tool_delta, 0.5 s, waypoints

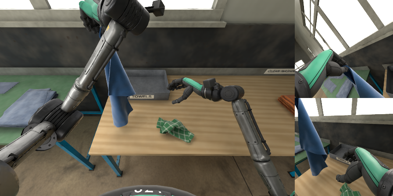R 113 354 379, -66 74 8, -16 -25 95, 62, tips 15 9 124, 21 85 125, 4 85 126, -13 86 122, -28 88 109. L -148 106 430, -40 73 55, 45 68 -58, 0, tips 15 -42 125, 21 -54 127, 4 -52 127, -13 -47 122, -28 -49 109. Base. Head 0 45. Camera 703, 0 71 71, 100 0 0

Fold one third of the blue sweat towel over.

R500500500500500500501t500499500i501500500m500500500r500500500l500500500 L508495510499487485501t505460478i498523489m502514493r500500500l500499500 B500500500
